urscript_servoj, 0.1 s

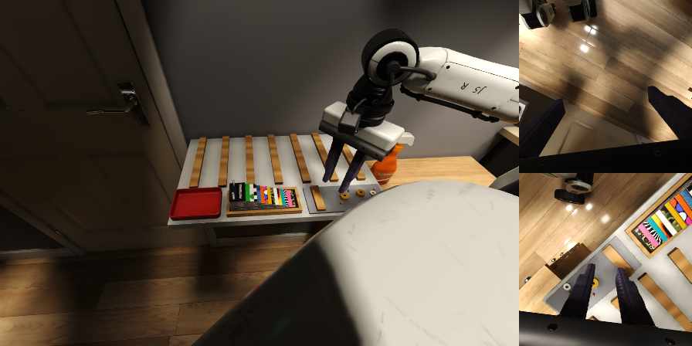R joints 102 102 -88 137 -82 100 -56, 257 -391 103, 1 1 -100, 100 3 1, 32. L joints 136 49 -112 103 122 -98 51, 405 245 255, 0 0 -100, 0 100 0, 128. Torso joints 356. Base. Head -40 46. Camera 131 -52 456, 53 -45 -72, -65 -76 0
servoj([1.7737, 1.7840, -1.5350, 2.3923, -1.4248, 1.7495, -0.9816]) # right
rq_move(190) # right
servoj([2.3767, 0.8601, -1.9463, 1.8056, 2.1219, -1.7084, 0.8861]) # left
rq_move(0) # left
set_torso([0.356])
set_base([0.000, 0.000, 0.0000])
set_head([-0.7056, 0.8013])

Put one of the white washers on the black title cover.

servoj([1.8126, 1.9981, -1.6174, 2.4055, -1.5088, 1.7617, -1.3319]) # right
servoj([2.3748, 0.8607, -1.9479, 1.8092, 2.1184, -1.7052, 0.8875]) # left
set_torso([0.357])
